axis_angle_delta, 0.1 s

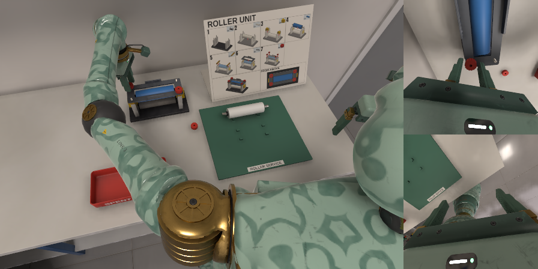R 350 -177 1067, 0 0 -100, -9 -100 0, 110. L 560 525 982, 0 0 -100, -100 4 0, 35. Base. Camera -5 225 1584, 52 3 -85, 7 -100 0

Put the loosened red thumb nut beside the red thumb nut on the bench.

left position: 0.0 0.0 -0.1; rotation: -0.02 0.01 -1.00 28.5
base: 0.0 0.0 0.0
